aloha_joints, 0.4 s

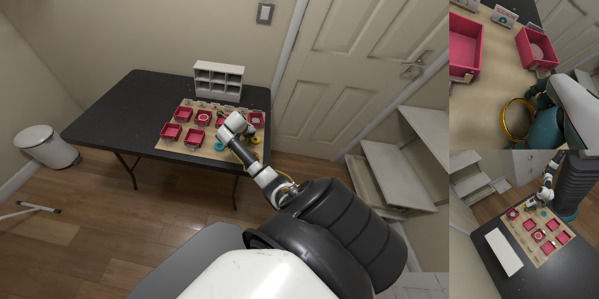R joints 14 28 90 -8 -92 76, 437 -507 762, 0 0 -100, 17 -99 0, 55, tips 15 -1 125, 15 95 126, 6 43 74, -10 40 66, -21 39 59. Torso joints 295. Base. Head -40 49. Camera 86 -55 1387, 44 -42 -79, -64 -77 5
[0.238, 0.495, 1.565, -0.144, -1.597, 1.335, 0.57, 0.015, -0.001, 0.125, 0.015, 0.095, 0.126, 0.006, 0.043, 0.074, -0.010, 0.040, 0.066, -0.021, 0.039, 0.059, 0.295, 0.000, 0.000, 0.000, -0.698, 0.854]

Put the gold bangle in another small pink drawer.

[0.238, 0.495, 1.566, -0.144, -1.598, 1.336, 0.29, 0.015, 0.012, 0.125, 0.015, 0.082, 0.126, 0.006, 0.043, 0.074, -0.010, 0.041, 0.066, -0.021, 0.039, 0.059, 0.295, 0.000, 0.000, 0.000, -0.698, 0.854]
